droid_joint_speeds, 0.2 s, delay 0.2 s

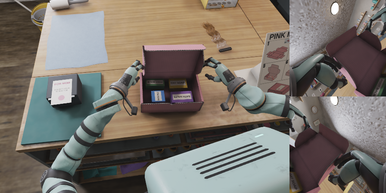R joints 65 84 -71 124 -20 -39 128, 566 -198 1014, 69 34 -64, 58 27 77, 30, tips 13 18 104, 18 59 106, 3 61 105. L joints 41 33 -24 115 32 -44 37, 585 60 1014, 63 -43 -64, -53 36 -77, 30, tips 13 -18 104, 18 -59 105, 4 -60 105. Torso joints 213. Base. Camera 105 112 1606, 53 -8 -84, -13 -99 1

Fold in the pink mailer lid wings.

[-0.02, 0.37, 0.11, -0.23, 0.10, 0.62, 0.10, 0.62, 0.000, 0.000, 0.000, 0.000, 0.000, 0.000, 0.000, 0.000, 0.000, 0.09, 0.40, 0.18, -0.14, 0.58, -0.11, 0.15, 0.63, 0.000, 0.000, 0.000, -0.005, -0.002, 0.002, 0.000, 0.000, 0.000, 0.002, 0.000, 0.000, 0.00]
